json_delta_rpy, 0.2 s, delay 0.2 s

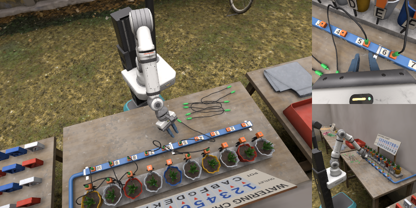R 546 -119 80, 59 13 -80, 21 -98 0, 24. Base. Camera 802 -364 969, -45 26 -85, 56 83 -5

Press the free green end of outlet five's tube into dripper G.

{"arm": {"position": {"x": -9.4, "y": 4.5, "z": 2.3}, "rotation": {"roll": -1.5, "pitch": 5.7, "yaw": 0.0}}}
